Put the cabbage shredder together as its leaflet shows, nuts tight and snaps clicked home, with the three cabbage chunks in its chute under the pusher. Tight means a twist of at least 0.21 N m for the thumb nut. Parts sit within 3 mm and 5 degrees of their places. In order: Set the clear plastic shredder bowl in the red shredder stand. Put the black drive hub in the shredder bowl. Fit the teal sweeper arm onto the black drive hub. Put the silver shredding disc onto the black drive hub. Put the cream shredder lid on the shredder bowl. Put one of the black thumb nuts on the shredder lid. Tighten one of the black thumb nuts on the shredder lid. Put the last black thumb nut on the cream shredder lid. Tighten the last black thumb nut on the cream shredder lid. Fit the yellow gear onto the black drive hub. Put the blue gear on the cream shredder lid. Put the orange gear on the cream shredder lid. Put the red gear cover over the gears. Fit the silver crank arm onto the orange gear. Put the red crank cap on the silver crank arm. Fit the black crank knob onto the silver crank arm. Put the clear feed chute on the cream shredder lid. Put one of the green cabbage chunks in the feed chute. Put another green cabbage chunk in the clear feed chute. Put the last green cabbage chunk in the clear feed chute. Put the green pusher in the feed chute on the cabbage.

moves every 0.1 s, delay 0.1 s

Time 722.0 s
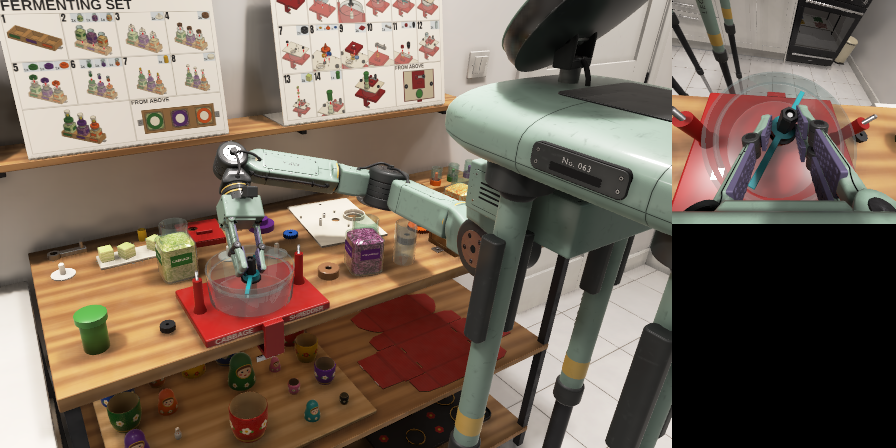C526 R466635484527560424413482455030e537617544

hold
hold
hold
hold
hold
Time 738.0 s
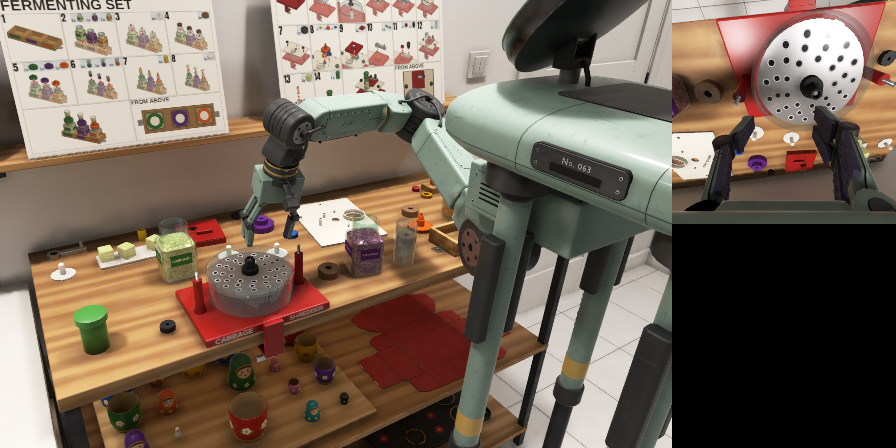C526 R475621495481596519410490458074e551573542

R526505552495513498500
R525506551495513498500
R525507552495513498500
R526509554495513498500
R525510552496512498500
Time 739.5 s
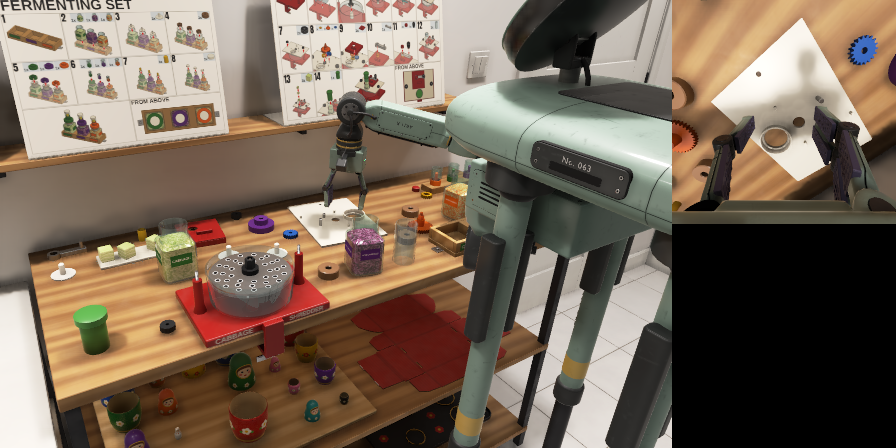C526 R515639574498600502404497527074e602596552

R515515537499509498500
R509509522500506499500
hold
R499500501
hold
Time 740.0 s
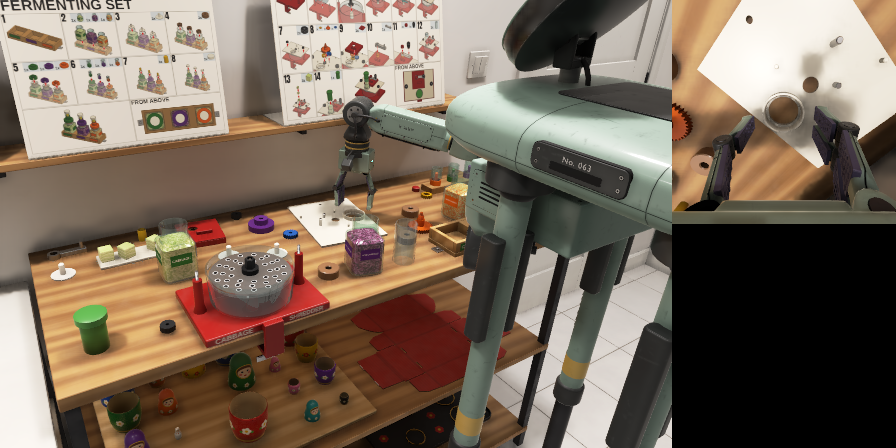C526 R521644587500600499407500538074e602599552

R499501500
R500508499
R500516499500499500500
R500520499500498500500
R500518499
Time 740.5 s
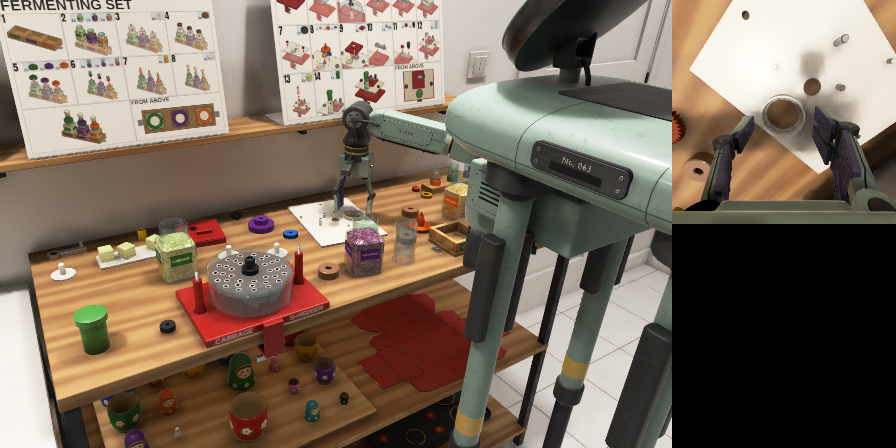C526 R520648587500600500407500537074e603600552

R500511499
hold
hold
R500499500500500500490
R500497500500500500490
R500497500500500500460
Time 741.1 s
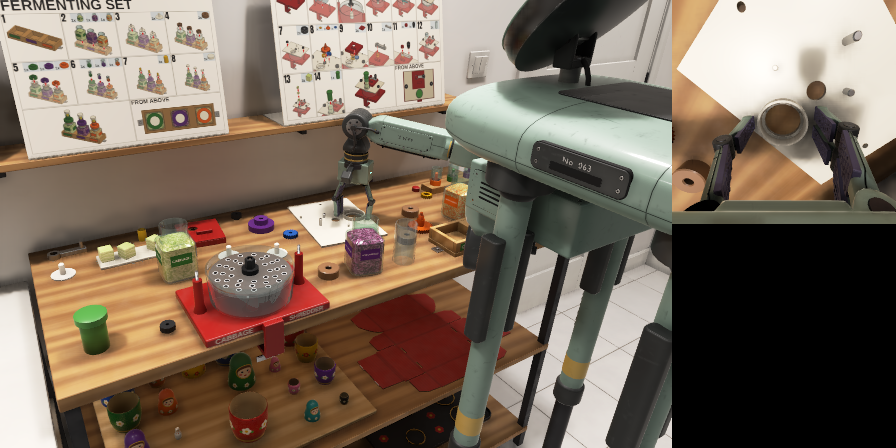C526 R520652587500600500407500536074e603602552

R500498500500500500460
R500499500500500500460
R500500500500500500490
R500500500500500500490
R500500500500500500490
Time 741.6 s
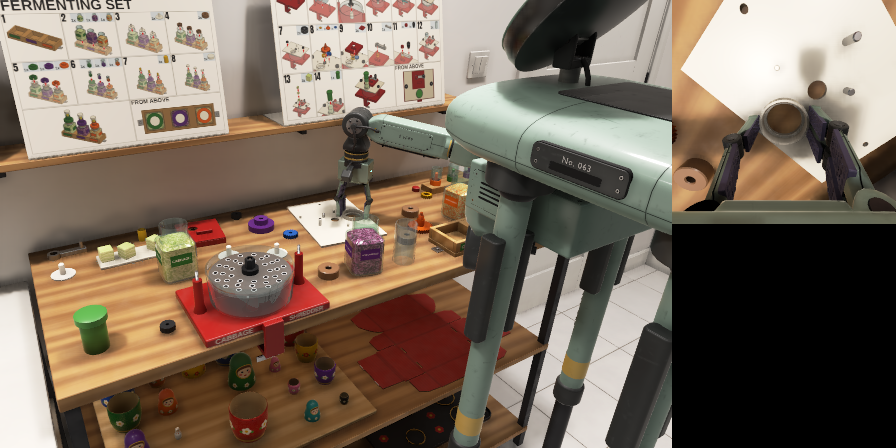C526 R520651586500600500407500536060e603602552

hold
hold
hold
R500489500
R500480500
R500482500
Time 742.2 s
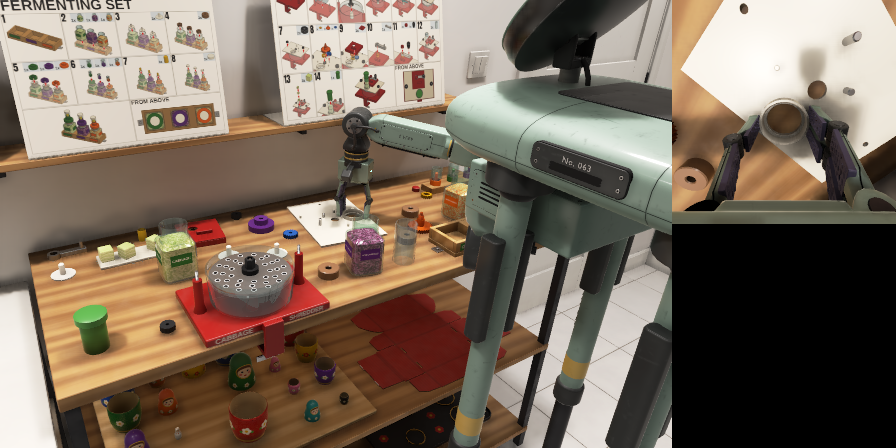C526 R521650587500600500407500536060e603601552

R500492499
R500498500
hold
R499497498500501501500
R494486488500506501500
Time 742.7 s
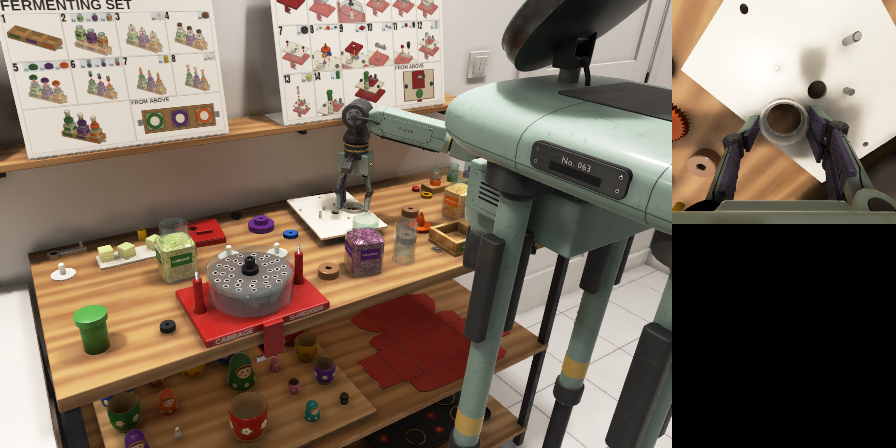C526 R520645586501600500407500536059e603599552

R487474477499512500500e493474497
R482465469498516500500e488466496
R481463465498518499500
R481465463498519500500
R480468462498519500500
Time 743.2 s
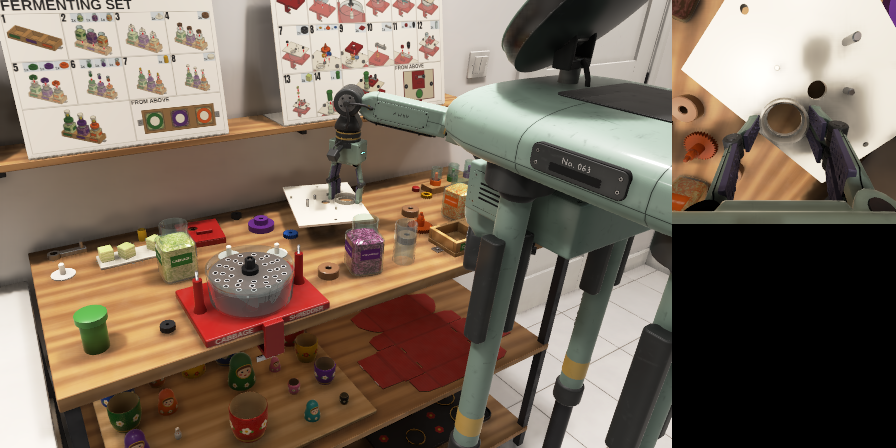C526 R514633575501600499416501555060e599588551

R480472460498518500500
R481477459499518499500
R482482457500518500500e484486497
R481485454500519500500e483488497
R482490454500519500500
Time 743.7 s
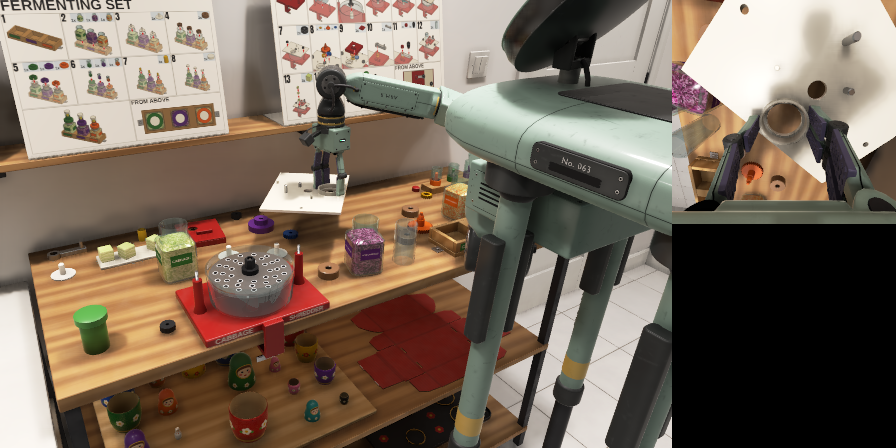C526 R503620554502600498440503580059e590577549

R481492453501519500500
R481494453501518500500e479488495
R481495453501518501500e474499499
R481496454501518501500e471503500
R481498454501519501500e470499497
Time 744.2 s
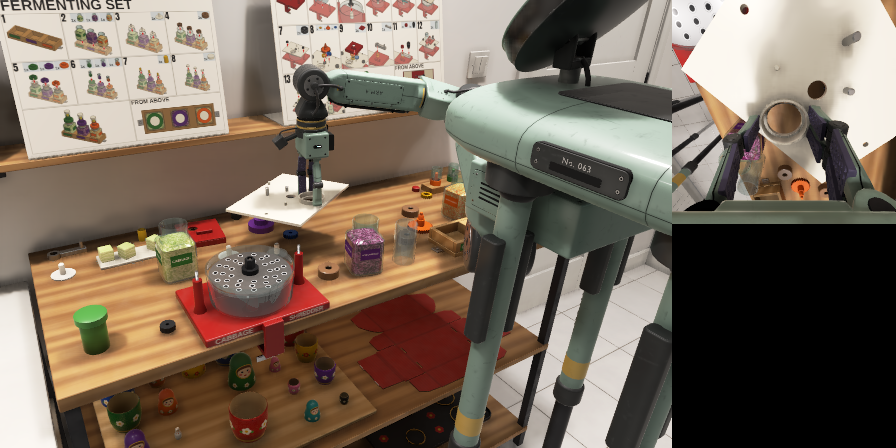C526 R493616531502600499469502595059e579571547

R481499454500519501500e468500496
R483501456500519501500e469501495
R485505457500519501500e468506496
R487508459501519501500e471504495
R489511462500517502500e477500494
